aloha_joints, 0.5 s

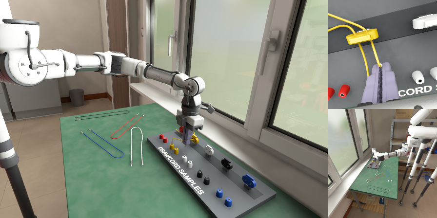R joints -37 85 98 99 -86 -84 -62, 729 -116 61, -5 1 -100, -1 -100 -1, 3. Torso joints 661. Base. Camera 323 -627 452, 47 80 -37, 87 -49 3
[-0.638, 1.489, 1.712, 1.732, -1.505, -1.473, -1.089, 0.03, 0.661, 0.000, 0.000, 0.000]

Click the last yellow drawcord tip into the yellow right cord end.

[-0.792, 1.539, 1.815, 2.255, -0.945, -1.382, -1.552, 0.00, 0.664, 0.000, 0.000, 0.000]
